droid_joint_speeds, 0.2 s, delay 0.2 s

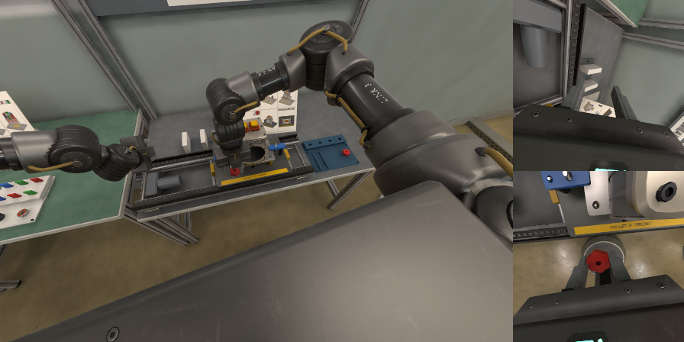R joints 94 10 -107 103 -71 1 2, 463 -62 206, -2 4 -100, 2 -100 -4, 39. L joints 97 35 -122 113 -37 -50 57, 630 210 252, 76 -8 -64, 64 -7 77, 50. Torso joints 838. Base. Camera 116 -23 740, 51 -18 -84, -34 -94 0

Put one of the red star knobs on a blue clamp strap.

[-0.01, -0.27, -0.15, -1.02, -0.01, 0.28, -0.45, 0.74, 0.00, -0.01, 0.00, 0.00, -0.01, 0.00, 0.01, 0.55, 0.000, 0.000, 0.000, 0.00]
